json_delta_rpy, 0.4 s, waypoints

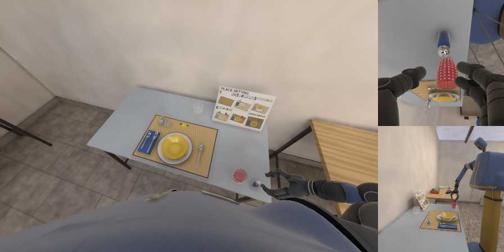R 304 -434 142, 26 52 -82, -89 45 0, 54, tips 0 -39 176, 15 38 178, -15 38 178. Base. Head 4 55. Camera 122 -5 912, 57 5 -82, 7 -100 -1

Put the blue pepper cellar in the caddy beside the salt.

{"arm": {"position": {"x": -19.4, "y": -31.8, "z": -20.3}, "rotation": {"roll": -0.4, "pitch": -0.1, "yaw": -0.9}, "thumb": {"thumb_x": 0.0, "thumb_y": 0.3, "thumb_z": 0.0}, "index": {"index_x": 0.0, "index_y": 0.1, "index_z": -0.1}, "middle": {"middle_x": 0.0, "middle_y": 0.1, "middle_z": 0.0}}, "head": {"pan": -0.1, "tilt": 0.0}}
